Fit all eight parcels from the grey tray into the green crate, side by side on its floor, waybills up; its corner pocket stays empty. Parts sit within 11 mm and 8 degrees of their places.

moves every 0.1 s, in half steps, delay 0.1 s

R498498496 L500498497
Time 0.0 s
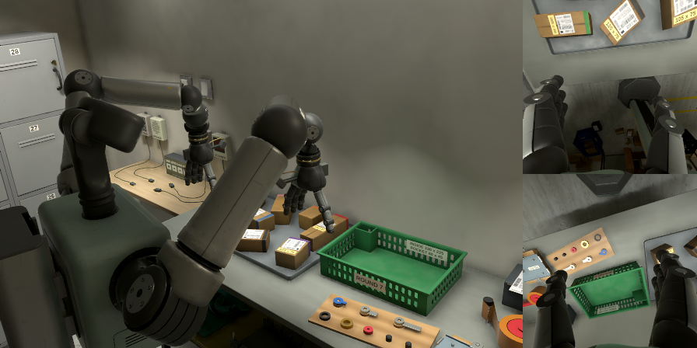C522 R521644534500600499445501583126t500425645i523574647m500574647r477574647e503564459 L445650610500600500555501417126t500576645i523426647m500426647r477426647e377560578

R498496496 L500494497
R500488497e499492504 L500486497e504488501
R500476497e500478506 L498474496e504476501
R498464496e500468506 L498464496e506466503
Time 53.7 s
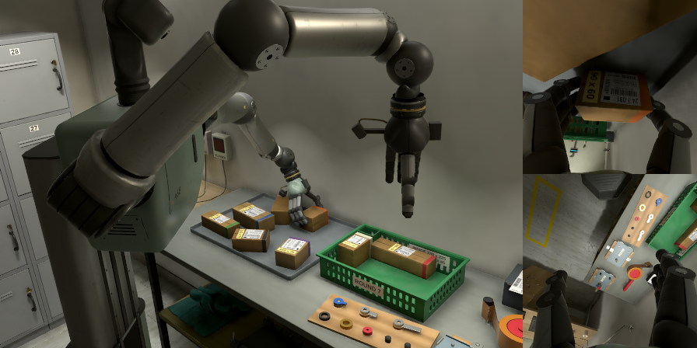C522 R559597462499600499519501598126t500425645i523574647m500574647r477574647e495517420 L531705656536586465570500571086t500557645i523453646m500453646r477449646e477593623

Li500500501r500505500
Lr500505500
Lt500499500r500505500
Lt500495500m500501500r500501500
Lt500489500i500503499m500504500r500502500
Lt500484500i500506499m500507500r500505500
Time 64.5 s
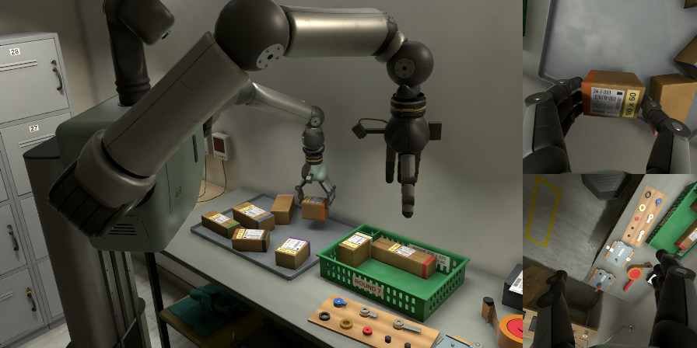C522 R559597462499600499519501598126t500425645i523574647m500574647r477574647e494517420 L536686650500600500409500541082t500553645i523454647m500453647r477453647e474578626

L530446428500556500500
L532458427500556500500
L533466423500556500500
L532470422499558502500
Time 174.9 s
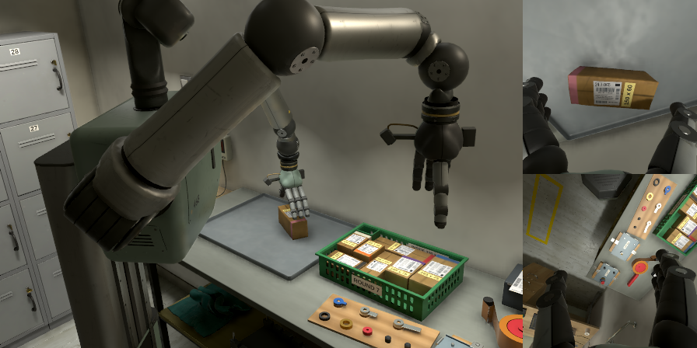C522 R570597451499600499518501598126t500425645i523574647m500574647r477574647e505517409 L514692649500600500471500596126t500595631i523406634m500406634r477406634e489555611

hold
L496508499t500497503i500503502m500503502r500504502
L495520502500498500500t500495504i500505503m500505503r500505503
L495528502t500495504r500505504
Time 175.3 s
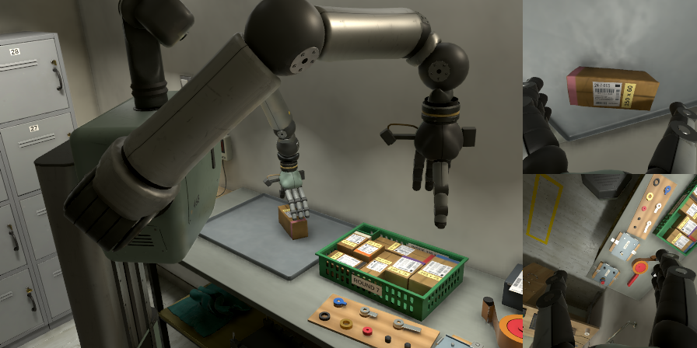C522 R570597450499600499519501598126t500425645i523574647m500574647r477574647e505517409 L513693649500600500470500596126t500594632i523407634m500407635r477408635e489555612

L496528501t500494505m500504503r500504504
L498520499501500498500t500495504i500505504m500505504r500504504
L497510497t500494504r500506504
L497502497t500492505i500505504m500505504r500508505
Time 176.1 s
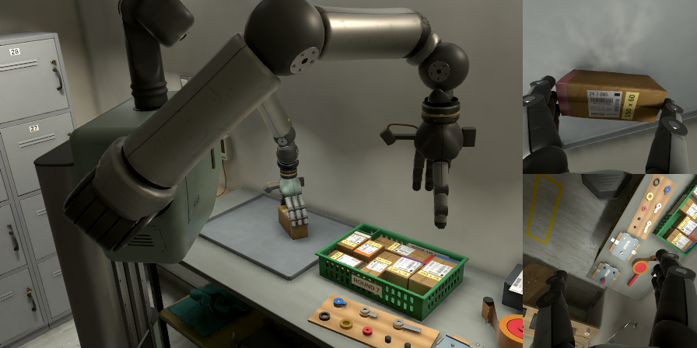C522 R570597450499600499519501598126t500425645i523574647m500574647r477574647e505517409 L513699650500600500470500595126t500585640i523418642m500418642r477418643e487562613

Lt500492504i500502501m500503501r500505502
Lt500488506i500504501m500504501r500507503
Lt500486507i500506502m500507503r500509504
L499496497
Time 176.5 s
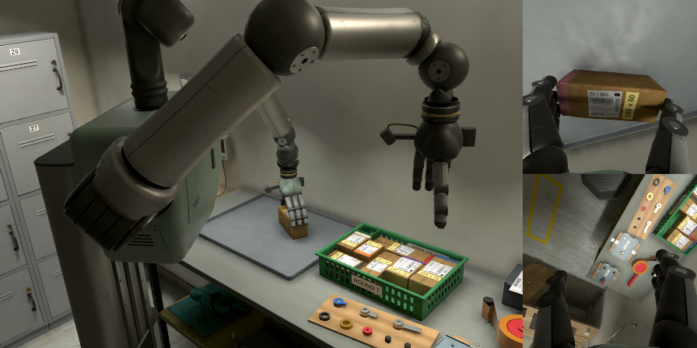C522 R570597451499600499519501598126t500425645i523574647m500574647r477574647e505517410 L513699650500600500470500595126t500583640i523419643m500419643r477419643e487562613

L499480496
L504460489500498500500
L518430468500496500500
L531410443500494500500
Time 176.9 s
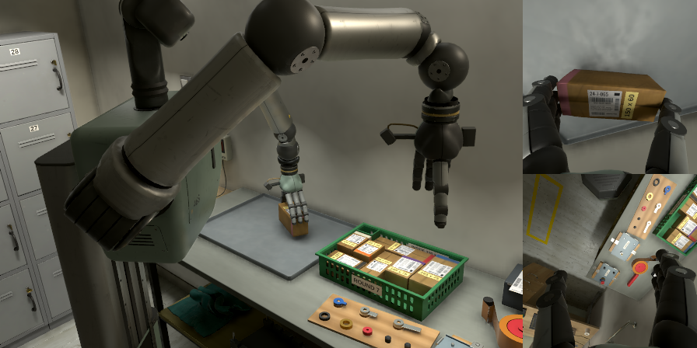C522 R570597451499600499519501598126t500425645i523574647m500574647r477574647e505517409 L514694648500600500469500595126t500582641i523420643m500420643r477420643e488558612

L546412419500490500500
L553428402500488500500e515434469
L560444396500488500500e518454472
L561456392497488501500e519468477
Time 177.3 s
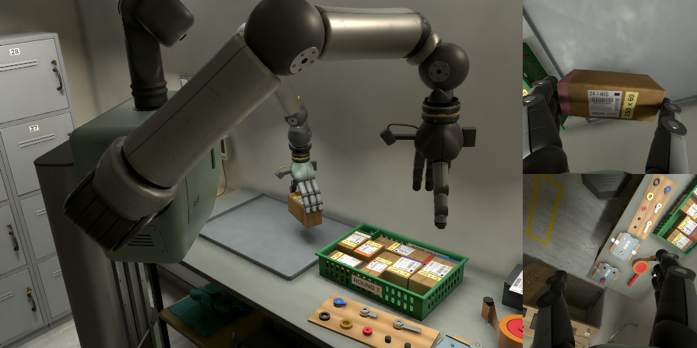C522 R570597450499600499519501598126t500425645i523574647m500574647r477574647e505517409 L525677630500600501462499592126t500582641i523420643m500420643r477420643e491540606

L564466391497488501500e521482482
L564470389500486500500e527492484
L563476388500486500500e532502486
L563480388498488499500e543508481
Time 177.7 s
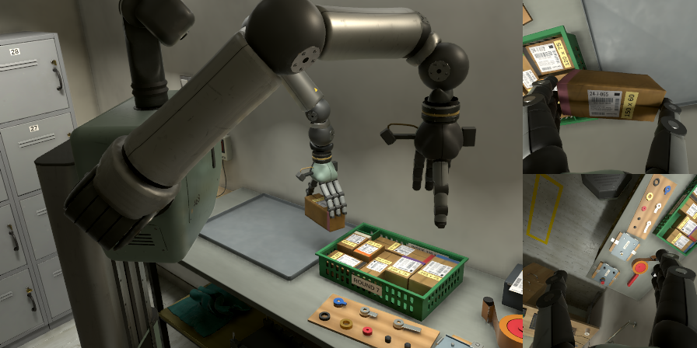C522 R570597451499600499518501598126t500425645i523574647m500574647r477574647e505517409 L540671607500600501452499588126t500582641i523420643m500420643r477420643e495535601

L565484387498488499500e554512474
L565488387498486499500e560512468
L566492383498486499500
L566494385500488500500
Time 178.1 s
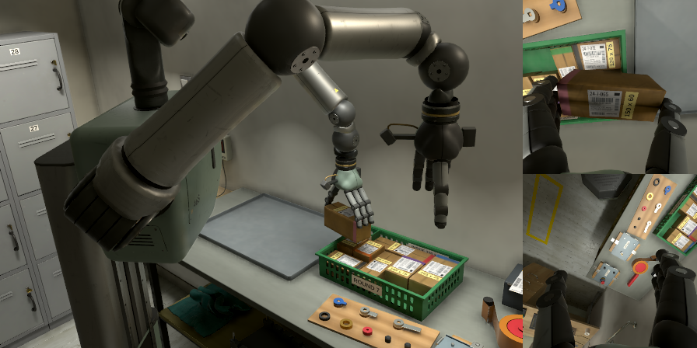C522 R570597451499600499518501598126t500425645i523574647m500574647r477574647e505517409 L554669582500600500444500583126t500582641i523420643m500420643r477420643e506536596

L568498384500488500500
L566504383499486497500
L566510385499486497500
L563516388498488499500e569540429
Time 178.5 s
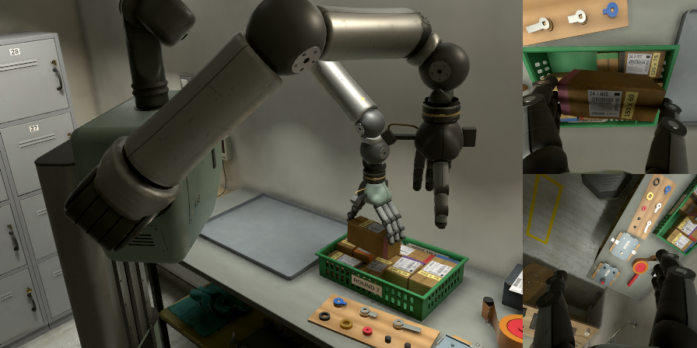C522 R570597451499600499518501598126t500425645i523574647m500574647r477574647e505517409 L569670558500600501436499577126t500582641i523420643m500420643r477420643e522539583

L554524400498490499500e561546435
L545530420499490497500
L529528449499494497500
L510520478
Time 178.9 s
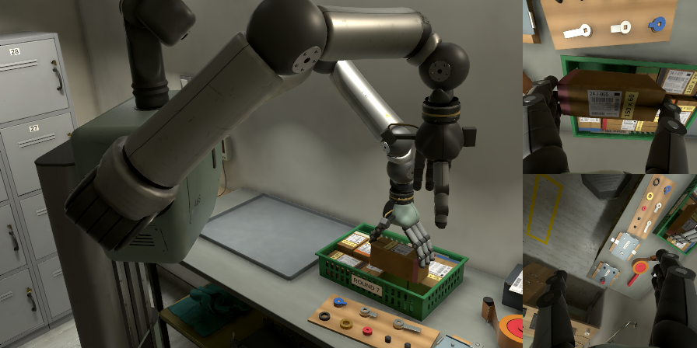C522 R570597451499600499519501598126t500425645i523574647m500574647r477574647e505516409 L581677538500600500430500571126t500582641i523420643m500420643r477420643e536547568

L500508494
hold
hold
hold
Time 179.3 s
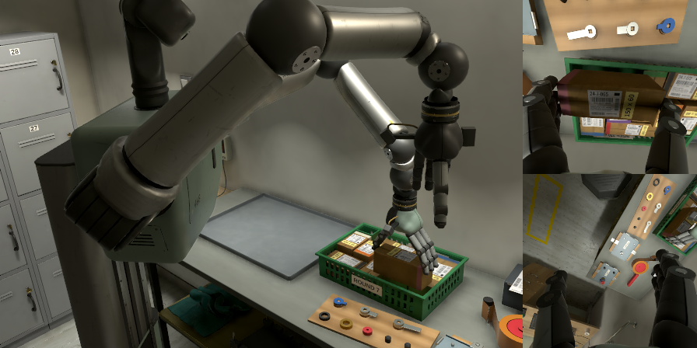C522 R570597451499600499518501598126t500425645i523574647m500574647r477574647e505516409 L582679536500600500430500571126t500582641i523420643m500420643r477420643e538550565

hold
R497504497
R496510499e504516508 L498494499e499506497
R496518499e502524507 Le496510499
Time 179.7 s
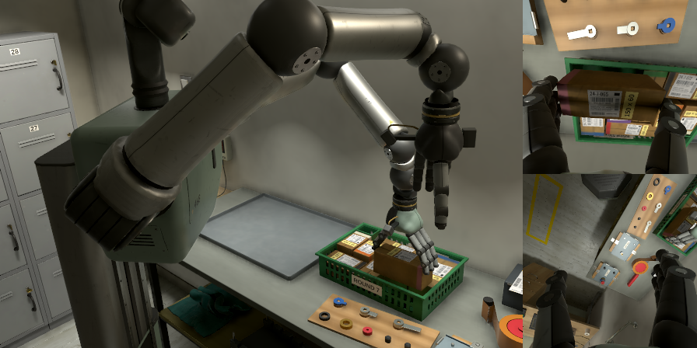C522 R570598451499600499519501598126t500425645i523574647m500574647r477574647e505517409 L582679536500600500430500571126t500582641i523420643m500420643r477420643e538550565

R494524498e502532507 L496494501502498501500e494512500
R494528498e502536507 Le494514500
R497534497e504540508 L497494497500500500500e491516501
R497536497e504542506 L499494497e490516503
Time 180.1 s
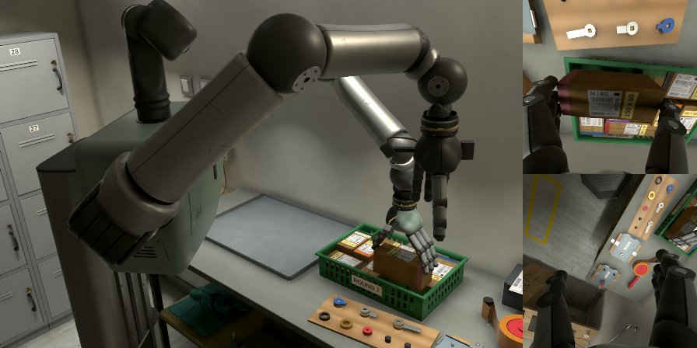C522 R570604451499600499518501598126t500425645i523574647m500574647r477574647e505522409 L582679536500600500429500571126t500582641i523420643m500420643r477420643e536552566

R497538497e504544506 L498496499e491516501
R496538499e502542505 Le492518499
R496532499e502538507 Le492516499
R494528498e502534505 Le494516500
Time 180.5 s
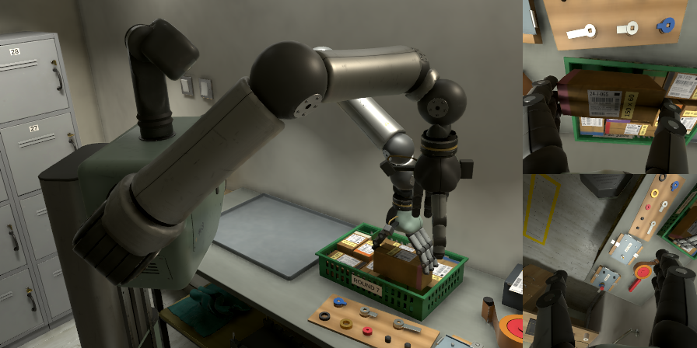C522 R570612451499600499518501598126t500425645i523574647m500574647r477574647e505531410 L582679537500600500429500571126t500582641i523420643m500420643r477420643e533555567

R495522496e504528506 Le496514499
R497514497e504520506 L497498497e499510496
R496508499e504514506
hold
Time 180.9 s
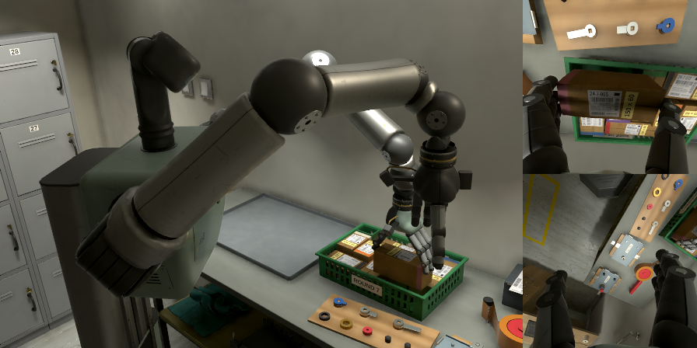C522 R570617451499600499519501598126t500425645i523574647m500574647r477574647e505536410 L582679536500600500429500571126t500582641i523420643m500420643r477420643e531558568

hold
hold
L494496494
L491496490502500501500e504508499
L493500491e508516503
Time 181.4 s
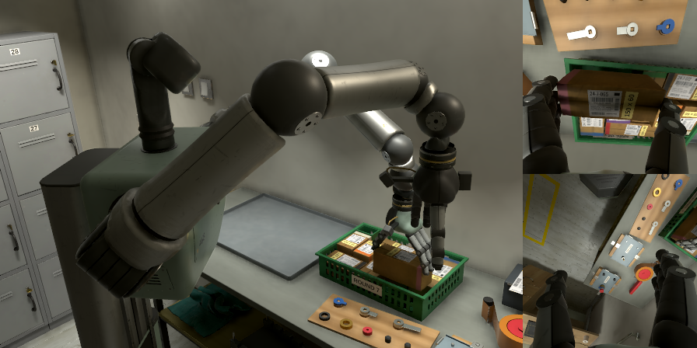C522 R570617451499600499518501598126t500425645i523574647m500574647r477574647e505537410 L581679536500600500429500571126t500582641i523420643m500420643r477420643e531558568

L495506496e508518503
L497508497e507514498
L496508494
L494508492
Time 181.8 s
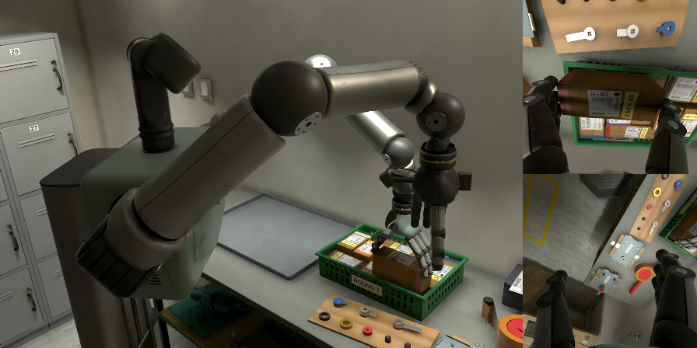C522 R570617451499600499518501598126t500425645i523574647m500574647r477574647e505537410 L581681535499600501429499571126t500582641i523420643m500420643r477420643e532561569

L494508494t500489504i500505502r500509503
L496508494
L498508495
L499508496
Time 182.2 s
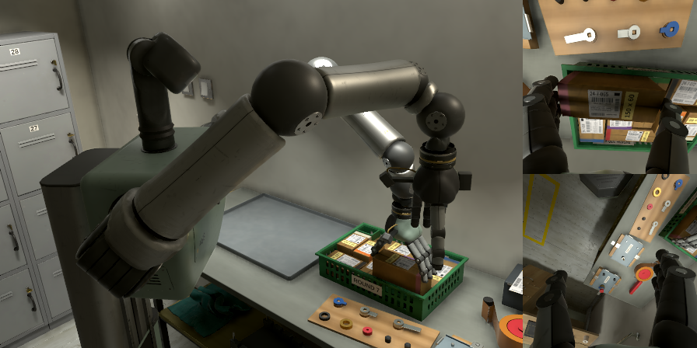C522 R570617451499600499518501598126t500425645i523574647m500574647r477574647e505537410 L581683534500600501429499571126t500582641i523421643m500420643r477420643e533562568

L499508497
L497508497
L496508499
L497506501
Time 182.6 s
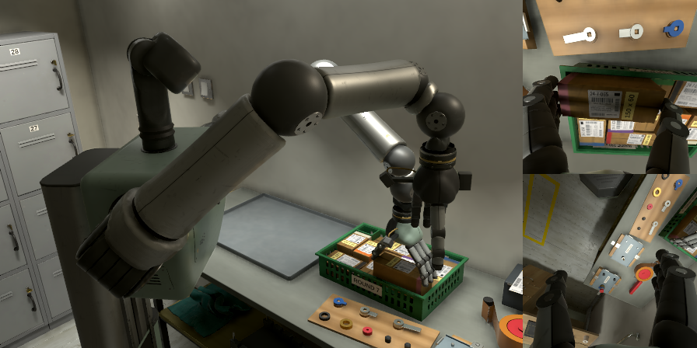C522 R570617451499600499518501598126t500425645i523574647m500574647r477574647e505537410 L581686534499600501430499571126t500582641i523421643m500420643r477420643e534564567

L496506505
L497506503
L497510501
L498518499499500497500
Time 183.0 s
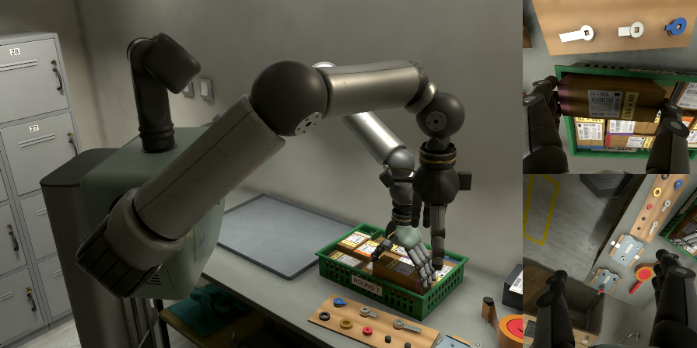C522 R570617451499600499518501598126t500425645i523574647m500574647r477574647e505537410 L581688535499600501429499571126t500582641i523421643m500420643r477421643e535565568

L498524499497500497500
L495522502494500494500
L492516504493500491500
L492508504493500491500
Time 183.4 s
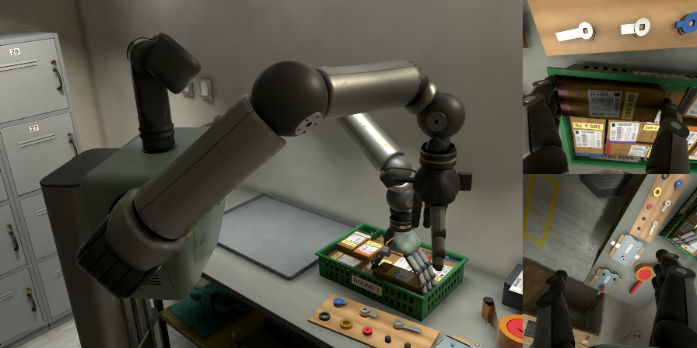C522 R570617451499600499519501598126t500425645i523574647m500574647r477574647e505537410 L581694535503600498429504571126t500582641i523421643m500420643r477421643e535568570

L493504502494500494500
hold
hold
hold
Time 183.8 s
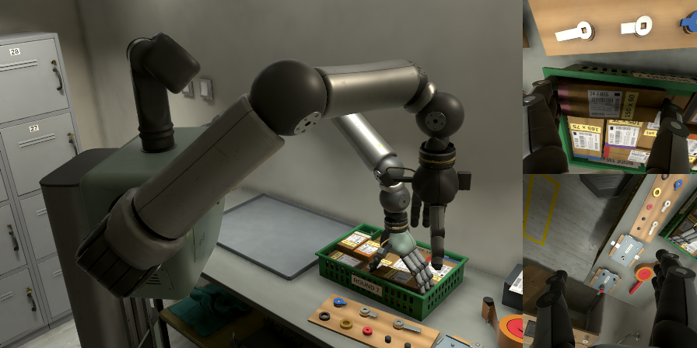C522 R570617451499600499518501598126t500425645i523574647m500574647r477574647e505537410 L580695536506600494430509571126t500582641i523420643m500420643r477421643e533570574

hold
L499498497t500492504i500503501m500503501r500506503
L498500499t500497501i500501500m500501500r500502501
Lt500501500i500499500m500499500r500499500
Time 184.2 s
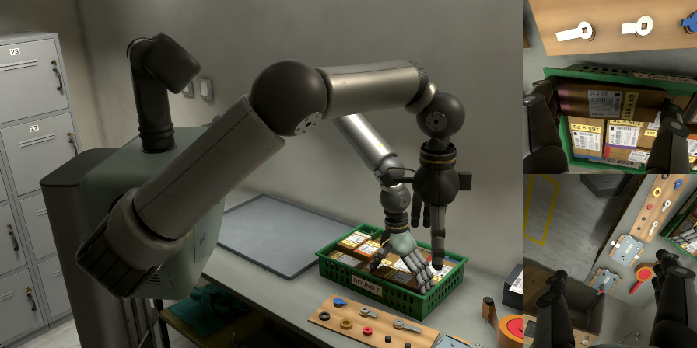C522 R570617451499600499519501598126t500425645i523574647m500574647r477574647e505537410 L580695535506600494430509571126t500582641i523421643m500420643r477421643e533570574

Li500499500m500499500
L499498497t500500499i500499499m500499499r500499499
L499496497t500500499i500499499m500499499r500499499
L499486497t500502498i500496497m500496497r500496497
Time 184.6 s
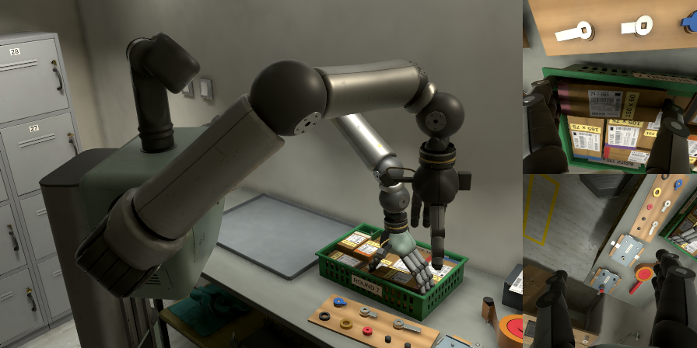C522 R570617451499600499518501598126t500425645i523574647m500574647r477574647e505537410 L580696536507600494430509571126t500585639i523419642m500419643r477420643e533570574

R497498497 L497470497r500496497
L493444495m500495497r500496497
L488422492503500503500m500497498
L484408486504500506500i500499499
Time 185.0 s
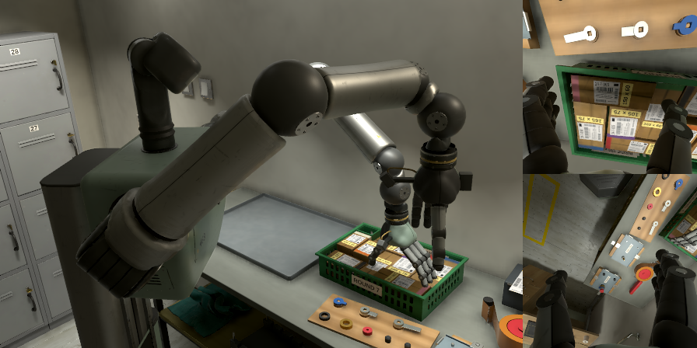C522 R570617450499600499519501598126t500425645i523574647m500574647r477574647e505537410 L580687535506600494430509571126t500586638i523416640m500415640r477415640e531566575

L478406478506500506500t500501500i500499500
L473414474508500507500r500499500
L473424476506500506500i500499500e490466486
L479446480504500506500e494490500
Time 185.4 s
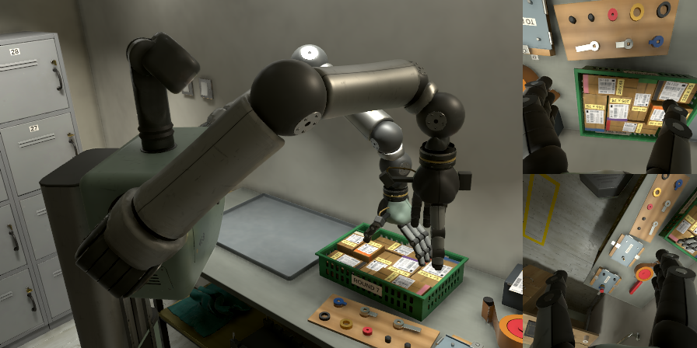C522 R570617450499600499519501598126t500425645i523574647m500574647r477574647e505537410 L575668531502600499429502571126t500588637i523414639m500414639r477414639e526554573

L485466488e498498499
L491484495e501498496
L497492497
hold
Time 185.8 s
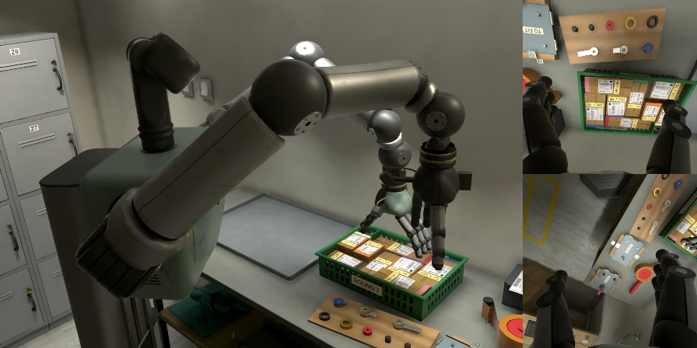C522 R570617451499600499518501598126t500425645i523574647m500574647r477574647e505537410 L573662529500600500429500571126t500588638i523414639m500414639r477414639e524552574

hold
hold
hold
hold
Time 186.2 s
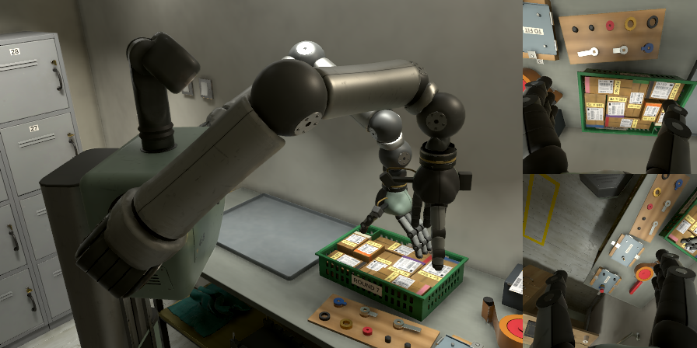C522 R570617450499600499518501598126t500425645i523574647m500574647r477574647e505537410 L573662528500600500429500571126t500587638i523414639m500414639r477414639e525552574

hold
hold
hold
hold
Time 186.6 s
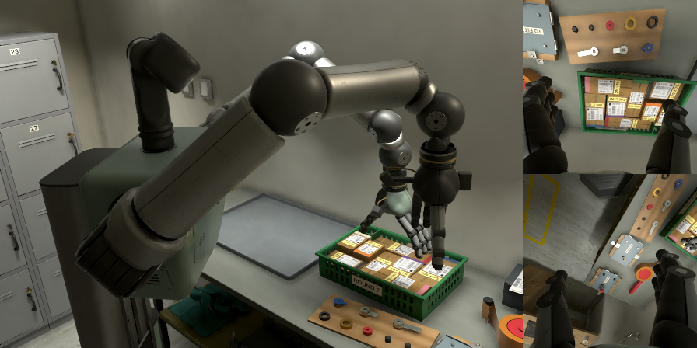C522 R570617451499600499518501598126t500425645i523574647m500574647r477574647e505537410 L573662528500600500429500571126t500587638i523414639m500414639r477414639e525552574

hold
hold
hold
hold
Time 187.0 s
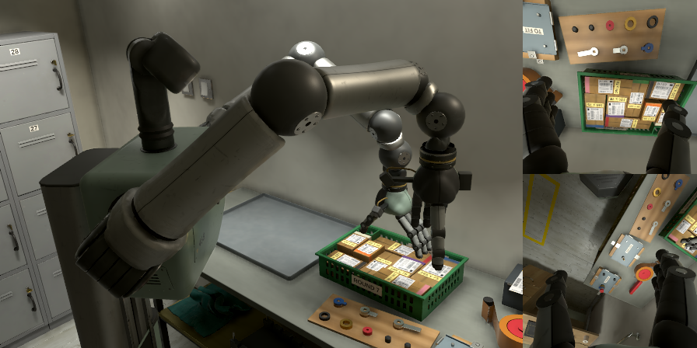C522 R570617451499600499518501598126t500425645i523574647m500574647r477574647e505537410 L573662528500600500429500571126t500587638i523414639m500414639r477414639e525552574

done
